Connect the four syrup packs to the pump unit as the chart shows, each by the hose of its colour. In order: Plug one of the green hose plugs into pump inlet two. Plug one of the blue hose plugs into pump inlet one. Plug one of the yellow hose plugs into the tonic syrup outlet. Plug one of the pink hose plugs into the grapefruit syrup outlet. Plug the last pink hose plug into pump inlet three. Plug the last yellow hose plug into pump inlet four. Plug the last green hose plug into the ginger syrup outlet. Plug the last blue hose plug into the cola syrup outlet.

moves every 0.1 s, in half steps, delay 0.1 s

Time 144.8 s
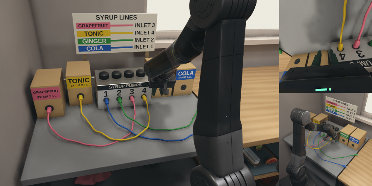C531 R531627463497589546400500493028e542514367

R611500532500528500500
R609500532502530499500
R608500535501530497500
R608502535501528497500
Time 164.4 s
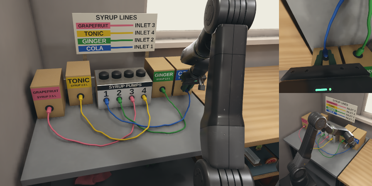C531 R565634486489588545403500477017e555524389

R495498522
R496498520
R495498518
hold
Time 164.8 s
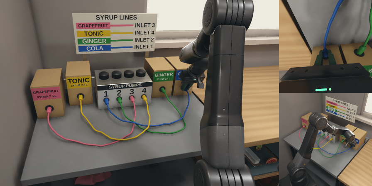C531 R564634488489589544403500476017e555525391

hold
R499498503
R500498496
hold
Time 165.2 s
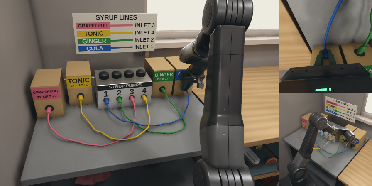C531 R564634488489588545403500477016e555524390

R500498496503500501500
hold
hold
R498498496500500500512
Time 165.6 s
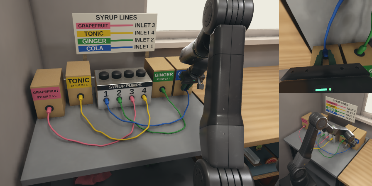C531 R564634488489588546403500477016e555524390

hold
hold
R500498496
R501496497500500500504
R502488495
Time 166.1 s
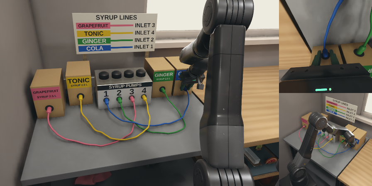C531 R564634488489588546403500477033e555524390

R503476488500500500516
R506458475
R508444464500500500525
R510430454
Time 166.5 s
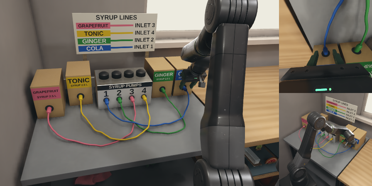C531 R565627485489588546403500477059e555520382

R512426444500500500527
R514426443
R513434446500500500511
R509452461
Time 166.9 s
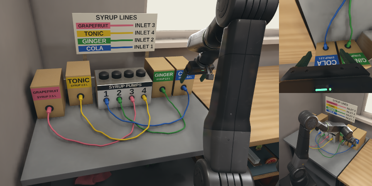C531 R568612473489588547403500477105e556513365

R506470475500500500505
R503486488
hold
hold
